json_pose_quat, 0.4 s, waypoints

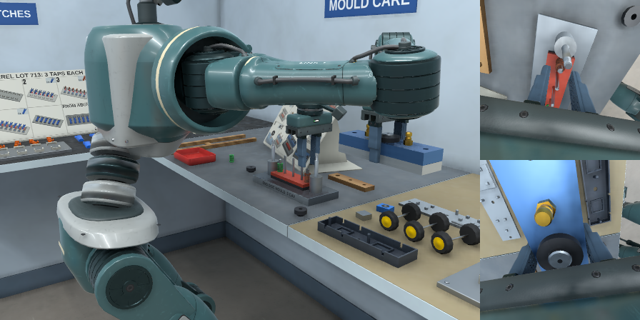R 410 -299 941, 0 0 -100, -100 -2 0, 58. L 406 -59 872, -1 1 -100, -100 -2 1, 28. Base. Camera -300 -906 1178, 49 83 -27, 86 -52 -2
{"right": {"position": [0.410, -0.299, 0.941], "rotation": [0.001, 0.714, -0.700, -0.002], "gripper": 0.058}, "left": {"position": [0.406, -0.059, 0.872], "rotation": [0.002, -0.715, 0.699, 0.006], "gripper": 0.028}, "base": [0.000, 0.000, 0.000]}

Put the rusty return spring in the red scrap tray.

{"right": {"position": [0.410, -0.299, 0.947], "rotation": [0.002, 0.714, -0.700, 0.001], "gripper": 0.048}, "left": {"position": [0.405, -0.058, 0.836], "rotation": [0.002, -0.715, 0.699, 0.005]}, "base": [-0.001, 0.000, 0.000]}
